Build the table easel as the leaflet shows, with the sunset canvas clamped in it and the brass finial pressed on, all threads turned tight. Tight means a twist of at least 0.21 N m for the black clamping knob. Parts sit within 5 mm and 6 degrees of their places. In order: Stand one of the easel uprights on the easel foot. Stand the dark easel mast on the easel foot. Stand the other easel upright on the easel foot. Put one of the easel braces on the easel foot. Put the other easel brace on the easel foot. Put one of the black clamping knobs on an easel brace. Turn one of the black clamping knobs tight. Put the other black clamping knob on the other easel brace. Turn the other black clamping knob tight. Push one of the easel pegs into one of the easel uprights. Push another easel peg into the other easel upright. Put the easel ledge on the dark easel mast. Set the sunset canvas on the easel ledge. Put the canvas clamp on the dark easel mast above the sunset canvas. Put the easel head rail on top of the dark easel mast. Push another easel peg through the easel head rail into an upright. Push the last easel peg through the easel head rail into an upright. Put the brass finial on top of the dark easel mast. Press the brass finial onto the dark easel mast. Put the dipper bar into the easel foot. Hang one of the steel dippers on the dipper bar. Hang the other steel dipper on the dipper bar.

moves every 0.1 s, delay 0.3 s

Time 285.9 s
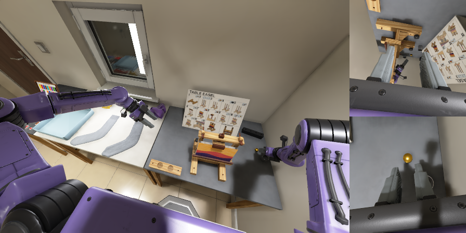C550 R643682328511586549597500477028e592566284 L471632346564576487521499598046e387558293

R504527515
R503520511500500499500
R501511507
hold
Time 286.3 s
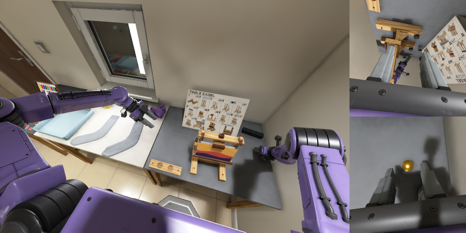C550 R644693334511586549597500477044e593578284 L471632346564576487521499598046e387558293

R500501501500500500500
hold
hold
R500499499500500500460
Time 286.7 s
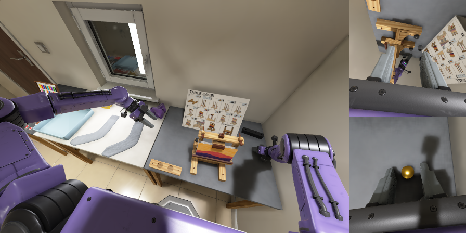C550 R645696336512586549597500477044e593582284 L471632346564576487521499598046e387558293

R500499500500500500460
R500499500500500500468
R500500500
R500498500
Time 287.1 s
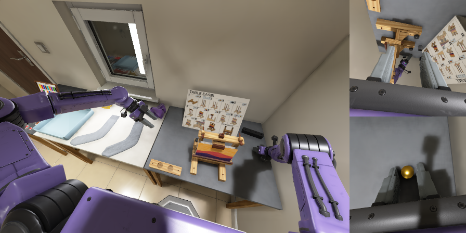C550 R645696335512586549597500477021e593582284 L471632346564576487521499598046e387558293

R500487500
R498473502500501501500
R488461508503510506500e493462504
R476457515506521512500e488455503
R461460523509530518500e485456502
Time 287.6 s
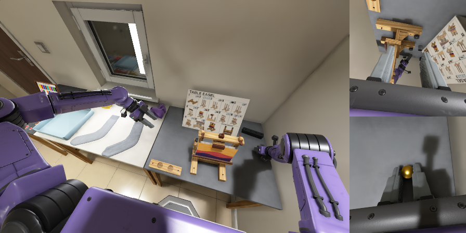C550 R645694335512586549597500477021e592578285 L471632346564576487521499598046e387558293

R451465527509534522500
R444467528507536524500
R442465527505535525500
R443461525503535523500e493458488
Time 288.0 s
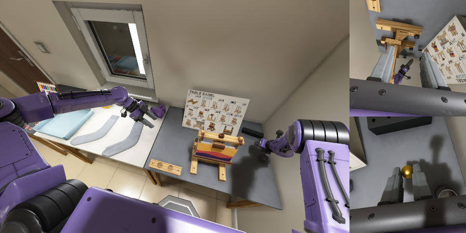C550 R635679342512584553586518452021e587562286 L471632346564576487521499598046e387558293

R445458521500534521500e512460479
R448453517497534518500e529464470
R451448513495532515500e530469470
R452444505492529513500e516472475
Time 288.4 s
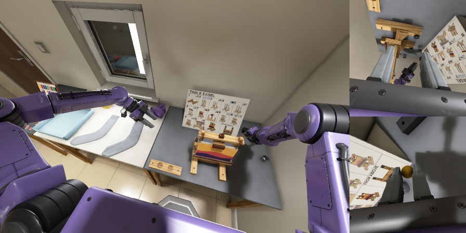C550 R614665351511584553547542422021e584547282 L472632346564576487521499598046e387558293

R453443498490525510500e499472481
R455442492489521507500e488472484
R457442486488518504500e482471485
R458443479487515501500e477472485
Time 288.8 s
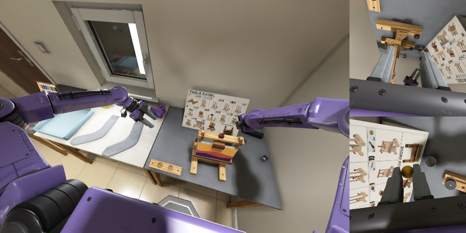C550 R595646355514590542504542409021e589535273 L471632346564576487521499598046e387558293

R458446472486512498500e473473485
R457452464484509495500
R456458458483507492500
R456467451482504488500
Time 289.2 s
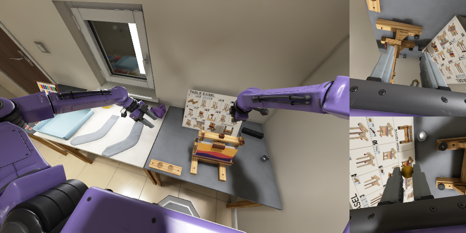C550 R580625349518595524481528406021e581524267 L472632346564576487521499598046e387558293

R458475448482502485500
R465483448484500482500
R473490454486499482500e464495492
R485503469491499487500e483502501
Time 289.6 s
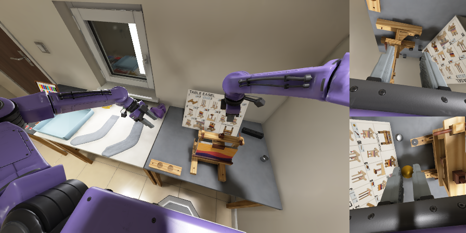C550 R563610333531595503476511404021e565516261 L471632346564576487521499598046e387558293

R494514485e497506509
R500515497
hold
hold
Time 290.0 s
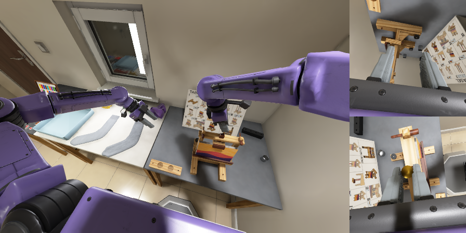C550 R554608318549586489477501403021e557515260 L472632346564576487521499598046e388558294

R499499499500500500500
hold
hold
hold
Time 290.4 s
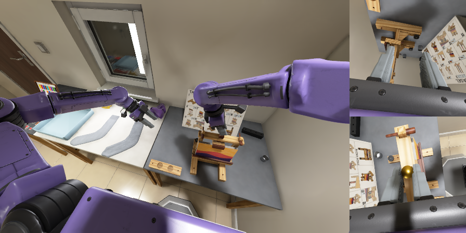C550 R554611318549587489477500403021e556516261 L471632346564576487521499598046e387558293

hold
hold
hold
R500500500
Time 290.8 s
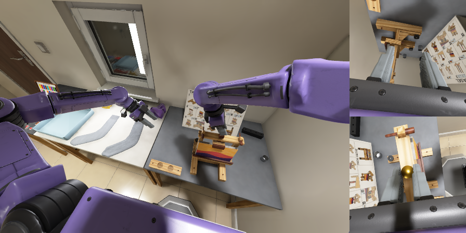C550 R554611318549587489477500403021e556516261 L471632346564576487521499598046e387558293

R501501501500499500500
R502502502
R501503501
R500504500
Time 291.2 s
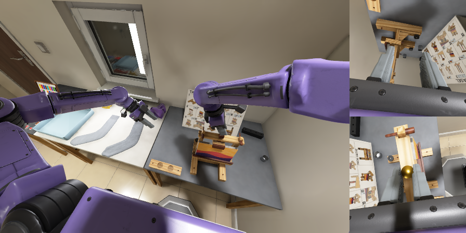C550 R554611318549587489478500403021e557516261 L471632346564576487521499598046e387558293

R500505500
R500506500
R500507500
R500507500
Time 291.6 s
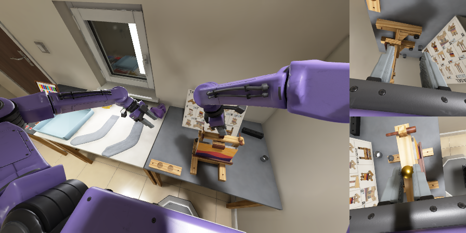C550 R554612319549587489478500402021e556517262 L471632346564576487521499598046e387558293

R501506500
R501504499
R500503499
R500500500
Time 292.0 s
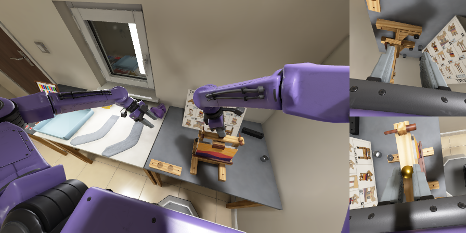C550 R554614319549586489478501402021e556518263 L471632346564576487521499598046e387558293

hold
hold
hold
hold
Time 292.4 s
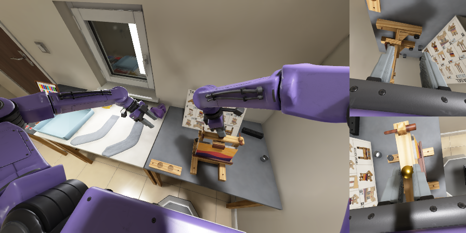C550 R554614319549586489478501402021e556518263 L471632346564576487521499598046e387558293

hold
R500500500500500500516
hold
hold
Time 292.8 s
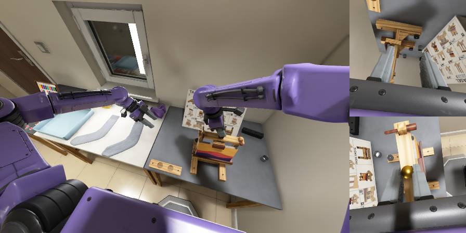C550 R554614319549587489478500402021e556518263 L471632346564576487521499598046e387558293

R500500499
hold
R502495499
R503488500
R506486499
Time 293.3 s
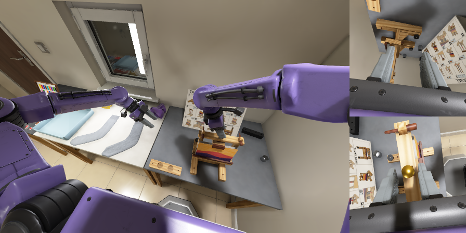C550 R554614319549587489478500402037e556517263 L471632346564576487521499598046e387558293

R508490498
R508496498
hold
hold
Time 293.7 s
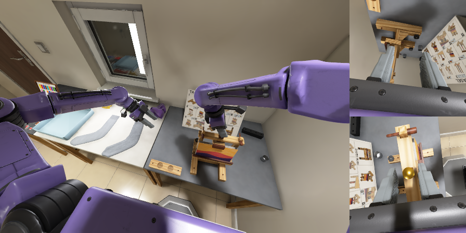C550 R556611318549587490478500402037e558516260 L471632346564576487521499598046e387558293

R500500500
hold
hold
hold
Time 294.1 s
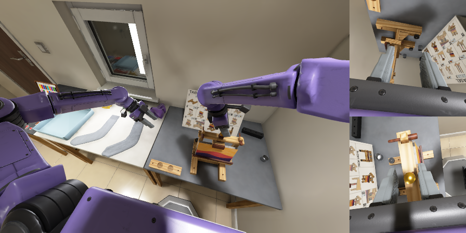C550 R557610318549587489478500402037e558515260 L471632346564576487521499598046e387558293

R500500500500500501464
hold
hold
hold
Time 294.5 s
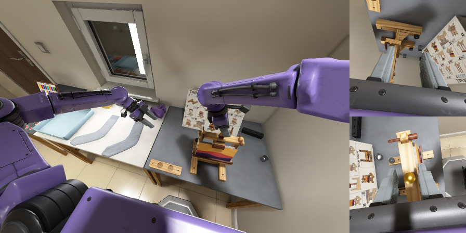C550 R557610318549587489478500402022e558515260 L471632346564576487521499598046e387558293

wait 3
R500502500
R500504500
R500507500
R500508500
R500511499
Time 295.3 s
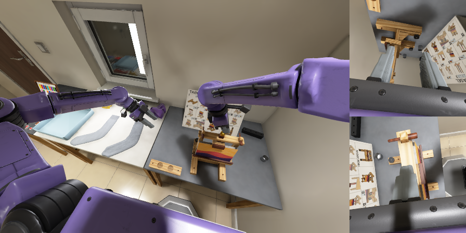C550 R557611318548587489478500402000e558516261 L471632346564576487521499598046e387558293

R501513499499500500500
R502515500
R502516500
hold
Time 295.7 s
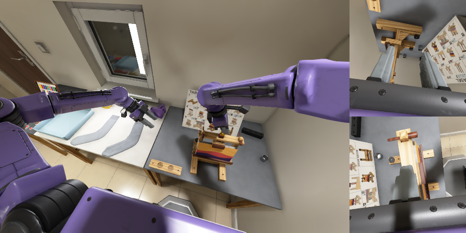C550 R557612319549587490478501402000e558516262 L472632346564576488521498598046e388558294

R502515499
R502511498
R502507497
R502503497
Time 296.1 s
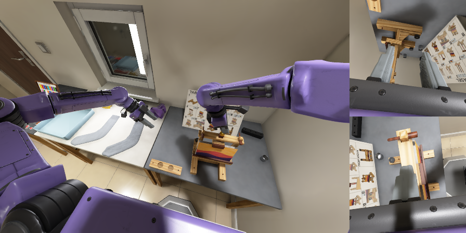C550 R557612319549586490478501402000e558517263 L472632346564576488521498598046e388558295

R502500498
R501497498
R501495499
hold
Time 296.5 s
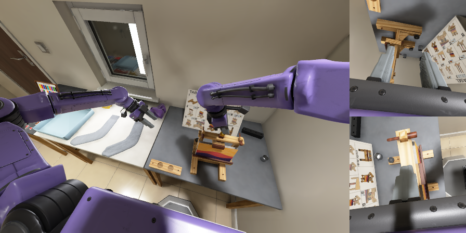C550 R557611318549587489478500402000e558516260 L472632346564576487521499598046e387558293

hold
hold
R499498500 L500501500499499500526
R493486501 L498507497493494500500
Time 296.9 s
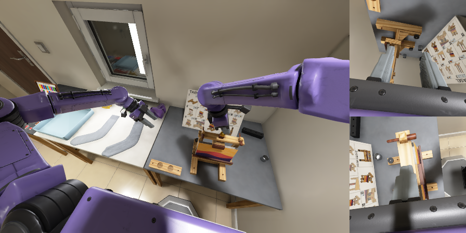C550 R557610317549587489478500402000e558515260 L471632346564576487521499598046e387558293

R490476503502502501500 L496514494485488501500
R508480504511510504500 L492522491475480502500
R534495504520520509500 L490526489469475503500
R558511503526528513500e541488474 L490529487465473504500
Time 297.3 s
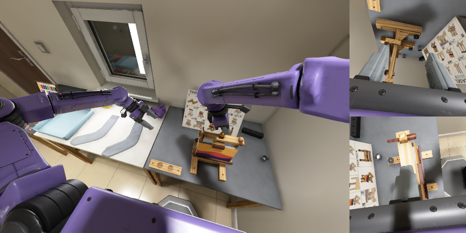C550 R555607317548587489478500402000e557514258 L471633345564575486517504599072e387558293

R568521502527531516500 L492529487464472504500
R570525502525532517500 L491529486463472505500
R568526502523532519500 L488529486463472506500
R567525502521532520500 L486528486464472506500
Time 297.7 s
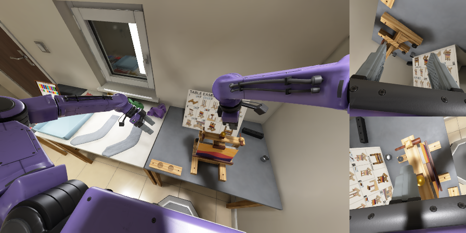C550 R569606319536593501453519414000e570510249 L468643341567570478486542589072e390560297

R567524501519532521500 L487528486464472506500
R566523501517531521500 L488527485464473507500
R561521501514528521500 L488527485463473508500
R551518501511523518500 L486526485463474508500
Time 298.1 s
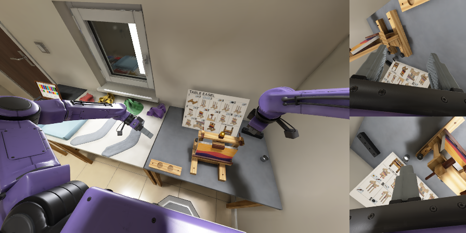C550 R594615320516597518418523448000e589512242 L463654336572563471455574549072e391563299

R539514500507518514500 L485526485463474508500
R522508500504510508500 L483527485463474508500
L483526485463474509500
L482526484463474509500
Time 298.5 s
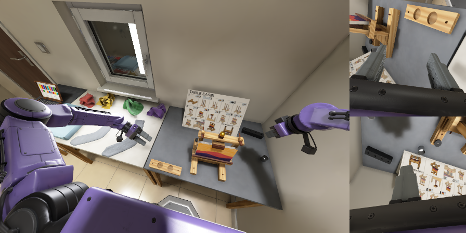C550 R614623320499595532402505482000e606521236 L458664331577556469439579492072e392567302

L482525485463474509500
R500500500500500500500 L482526484463474509500
L483525485464475509500
L484523485467477508500
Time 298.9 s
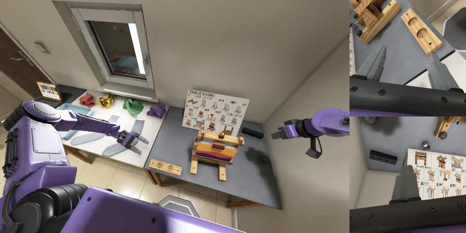C550 R619624320496594534401501488000e609523235 L451675324582549470446550433072e394573303

L489521486471480507500
L500519488481487505500
L511516490490493503500
L512509494
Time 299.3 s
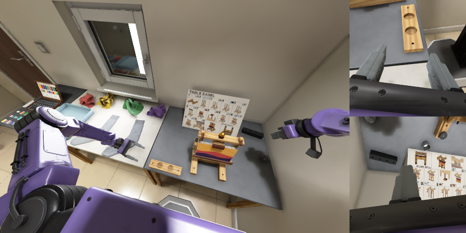C550 R619624320496594534401500488000e609523235 L446682319585546475465514407072e394579304

L507504497
hold
hold
hold
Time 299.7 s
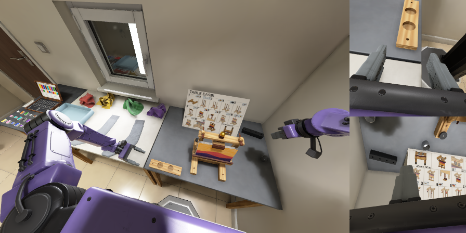C550 R619624320496594534401500488000e609523235 L448687316586546476474500404072e396582305

L510504498
L520509495
L528514492500500499500
L530515492
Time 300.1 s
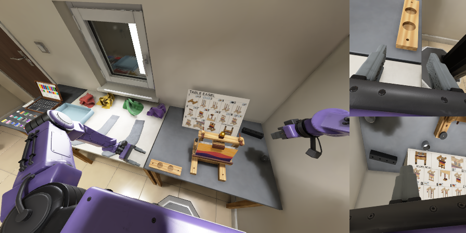C550 R619624320496594534401500488000e609523235 L449688316586546476473500404072e397582305

L526513493
L520510495
L511506497
L505502499
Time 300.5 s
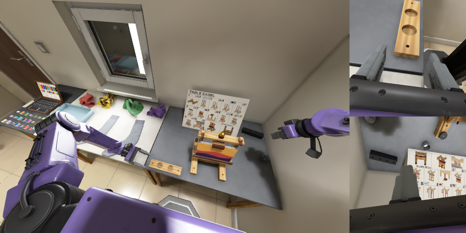C550 R619624320496594534401500488000e609523235 L459693313586545476473500404072e401587307

hold
hold
hold
L500500500500500500460
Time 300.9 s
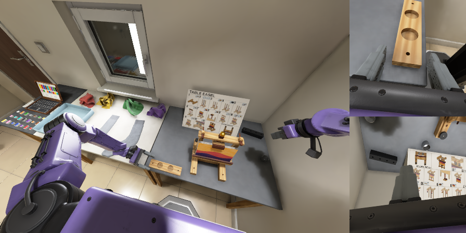C550 R619624320496594534401500488000e609523235 L463695312586545476473501404072e402589308

L500500500500500500460
L500500500500500500460
L500500500500500500460
L500500500500500500490
